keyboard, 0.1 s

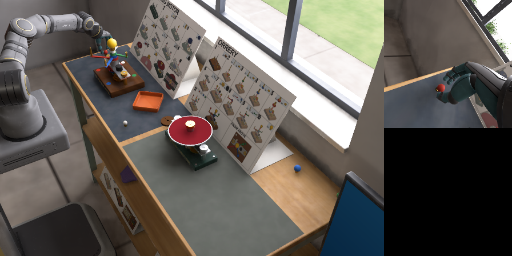R -392 1012 1674, 0 100 -1, 53 0 85, 30, tips 13 18 104, 20 61 105, 5 61 105. Base. Camera 1043, 0 66 75, 100 0 0

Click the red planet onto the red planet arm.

> f1 x9 thumb 0 1 0 index 0 -1 0 middle 0 -1 0
